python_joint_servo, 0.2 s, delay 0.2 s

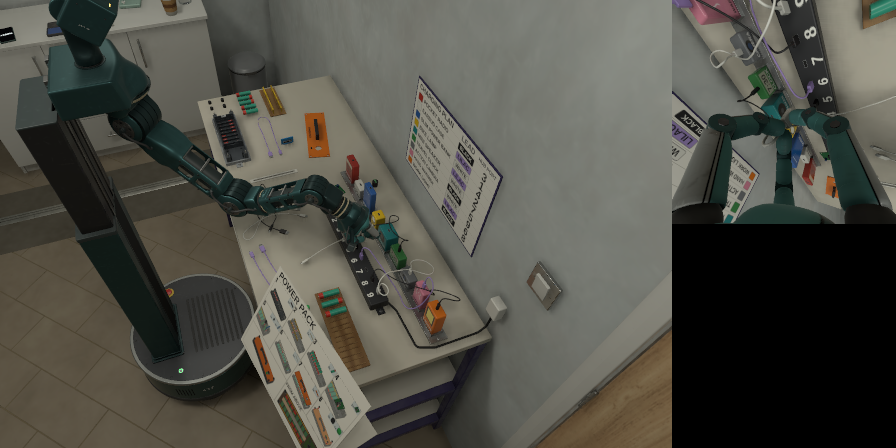R joints 37 43 79 2 -66 -155, 614 -344 182, 42 6 -90, -55 81 -21, 5, tips 0 -8 136, 14 8 153, -8 5 137. Torso joints 698. Base. Camera 221 -1145 1298, 22 60 -77, 94 -34 1
arm.servo_j([0.648, 0.749, 1.382, 0.036, -1.157, -2.709])
arm.gripper.move(0.005)
arm.move_thumb(0.000, -0.008, 0.136)
arm.move_index(0.014, 0.008, 0.153)
arm.move_middle(-0.008, 0.005, 0.137)
torso.move(0.698)
base.move(0.000, 0.000, 0.000)

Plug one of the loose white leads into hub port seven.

arm.servo_j([0.632, 0.765, 1.183, -0.081, -1.021, -2.641])
arm.gripper.move(0.002)
arm.move_thumb(0.000, 0.004, 0.127)
arm.move_index(0.014, 0.008, 0.152)
arm.move_middle(0.008, -0.004, 0.122)
